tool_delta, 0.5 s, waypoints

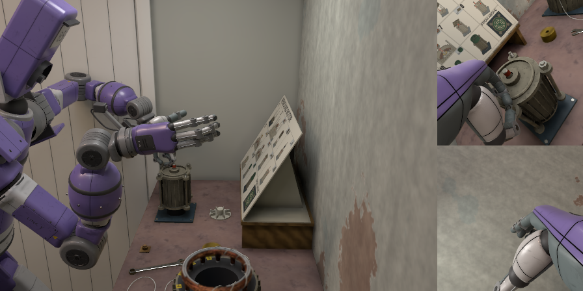R -49 258 861, 79 -17 59, 58 -10 -81, 96, tips 15 -12 123, 21 106 124, 4 106 125, -13 107 122. L -192 586 1365, 0 100 1, -89 -1 46, 1, tips 18 -34 106, 20 -57 108, 6 -44 64, -10 -42 57. Base. Camera 747, 0 35 94, 100 0 0

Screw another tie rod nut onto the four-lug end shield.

R500500499500500500500t500500500 L503498501500500602499t501493497i501508496m500500500r500500500
